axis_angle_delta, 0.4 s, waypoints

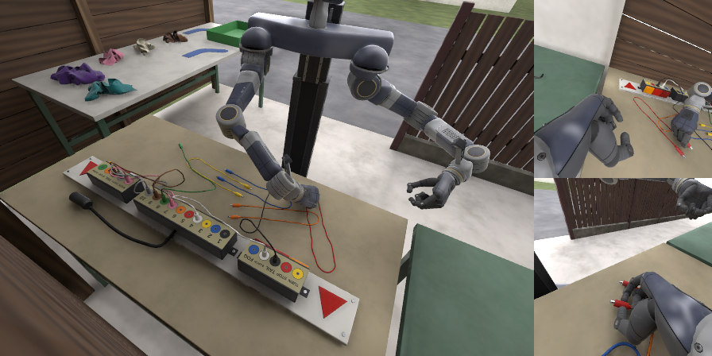R 400 111 783, -43 -16 -89, -36 93 0, 0, tips 18 35 105, 20 57 107, 6 43 65, -9 41 57, -21 40 52. L 400 425 920, 8 -82 -57, -100 -9 0, 11, tips 17 -28 106, 17 -66 108, 7 -44 74, -10 -40 66, -21 -39 60. Base. Camera 1046 135 1482, -69 -19 -70, -31 95 6

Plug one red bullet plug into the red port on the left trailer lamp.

right position: 1.4 0.0 7.7; rotation: 0.26 -0.82 -0.50 12.0; gripper: 0.0; thumb: 0.0 0.3 -0.1; index: -0.1 -0.6 -0.3; middle: 0.0 0.1 -0.2; ring: -0.1 0.2 -0.1; little: 0.0 0.0 0.0
left position: 0.0 0.0 0.0; gripper: 1.1; thumb: 0.0 0.0 0.0; index: 0.0 0.0 0.0; middle: 0.0 0.0 0.0; ring: 0.0 0.0 0.0; little: 0.0 0.0 0.0
base: 0.0 0.0 0.0
